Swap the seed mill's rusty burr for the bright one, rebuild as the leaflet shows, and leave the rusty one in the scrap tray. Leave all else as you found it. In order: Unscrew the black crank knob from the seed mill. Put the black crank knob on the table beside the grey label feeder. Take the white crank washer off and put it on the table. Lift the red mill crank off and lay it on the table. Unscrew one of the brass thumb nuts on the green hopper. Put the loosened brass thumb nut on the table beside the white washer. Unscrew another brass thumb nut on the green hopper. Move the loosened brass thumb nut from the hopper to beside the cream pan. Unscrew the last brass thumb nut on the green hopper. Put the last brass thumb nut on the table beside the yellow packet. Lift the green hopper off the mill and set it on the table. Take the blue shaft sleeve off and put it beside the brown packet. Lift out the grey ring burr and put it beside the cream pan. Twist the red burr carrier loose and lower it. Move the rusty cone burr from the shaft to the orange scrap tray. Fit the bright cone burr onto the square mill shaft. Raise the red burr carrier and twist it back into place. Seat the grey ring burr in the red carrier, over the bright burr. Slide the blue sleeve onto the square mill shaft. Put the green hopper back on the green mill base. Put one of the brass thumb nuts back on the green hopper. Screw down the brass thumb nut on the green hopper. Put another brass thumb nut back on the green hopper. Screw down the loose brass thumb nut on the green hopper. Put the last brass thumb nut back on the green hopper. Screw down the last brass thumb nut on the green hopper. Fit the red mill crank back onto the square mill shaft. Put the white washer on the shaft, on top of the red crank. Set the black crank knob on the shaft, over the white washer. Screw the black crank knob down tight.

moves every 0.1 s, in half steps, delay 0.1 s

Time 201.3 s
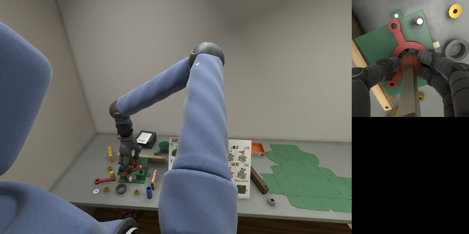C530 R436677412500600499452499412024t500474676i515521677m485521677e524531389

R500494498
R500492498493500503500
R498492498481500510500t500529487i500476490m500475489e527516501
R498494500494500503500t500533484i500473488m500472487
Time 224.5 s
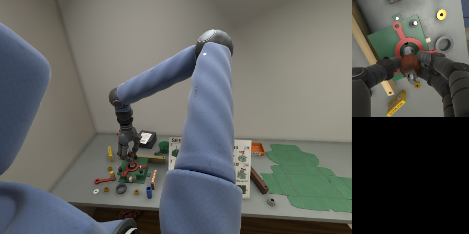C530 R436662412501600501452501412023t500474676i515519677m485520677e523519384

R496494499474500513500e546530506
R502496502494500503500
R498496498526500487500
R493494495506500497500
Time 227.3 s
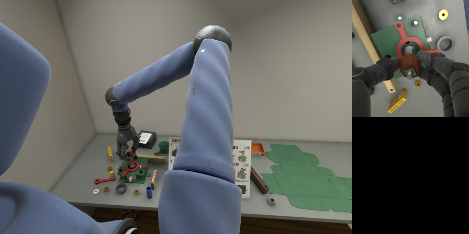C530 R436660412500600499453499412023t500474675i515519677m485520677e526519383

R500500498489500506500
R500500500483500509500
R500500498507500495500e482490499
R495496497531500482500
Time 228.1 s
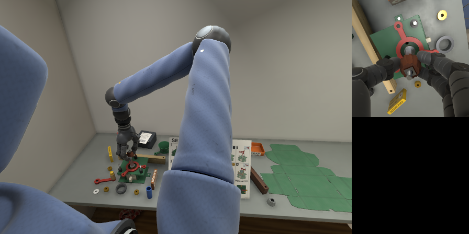C530 R436660412498600494452494413023t500474675i515520677m485521677e527520384

R493494495506500497500
R496494499474500513500
R500496502494500503500
R500496498526500487500
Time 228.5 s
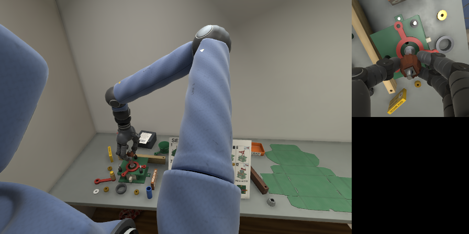C530 R436660412498600494452494412023t500474675i515520677m485521677e527520384

R493492495506500497500e491492498
R496494499474500513500e546530506
R500496502494500503500
R500496500526500487500
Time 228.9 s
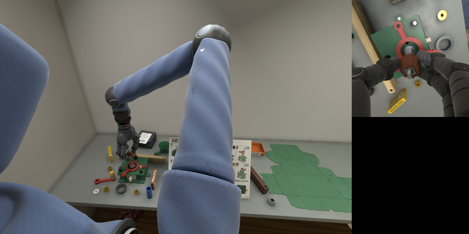C530 R436660412498600494452494412023t500474675i515520677m485521677e526519383

R493492497506500497500
R496494499474500513500
R502496502494500503500e512506500
R500496500524500487500e454468492
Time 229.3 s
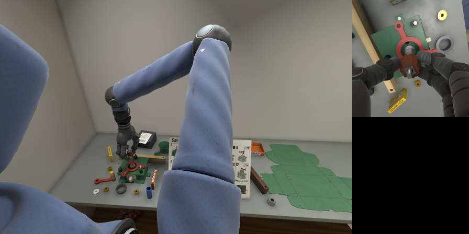C530 R436659412498600495452494412023t500474675i515520677m485521677e527519383

R493492495506500497500t500536483m500468485
R496494499474500513500
R500496502494500503500
R500496500524500487500
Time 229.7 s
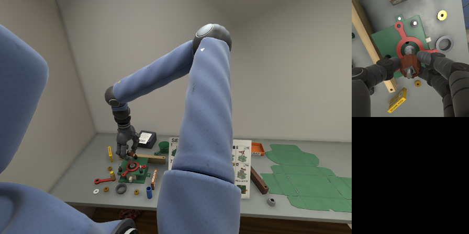C530 R436659412498600494452494412023t500474675i515520677m485521677e527519383

R493494495506500497500e491492498
R496494499474502513500e546530506
R500496502494502503500
R500496500524500487500
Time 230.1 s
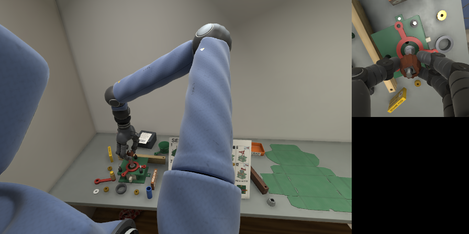C530 R436659412498600494452494413023t500474675i515519677m485521677e526518383

R493494497506500497500
R496494499474500513500
R502496502494500503500
R500496500524500487500e456468492
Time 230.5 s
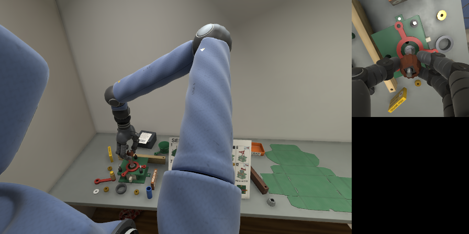C530 R436658412498600494452494413023t500474675i515519677m485521677e527519383

R493492497506500497500
R496492499474500513500
R502496502494500503500
R500498500526500487500
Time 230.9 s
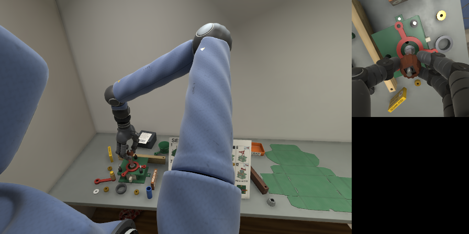C530 R436658412498600494452494412023t500474675i515519677m485521677e527518383

R493494497506500497500e492494500
R496494499474500513500e546530508
R500496502493500503500
R500496500524500487500
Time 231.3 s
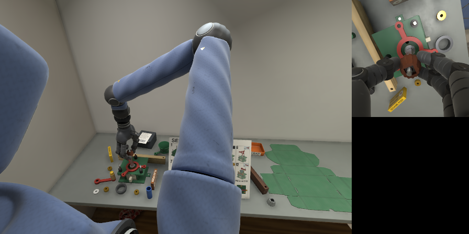C530 R436658412498600494452494412023t500474675i515519677m485521677e527518383

R493494497506500497500
R496494499476502513500
R502496502494500503500e512506500
R500496500524500487500e455466490
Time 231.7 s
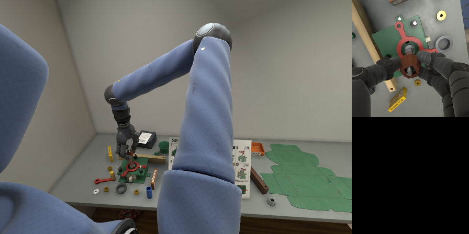C530 R436658412498600495452495413023t500474675i515519677m485521677e527518383

R493494495504500497500
R496494499472500515500
R503496504484500511500
R500496500509500496500
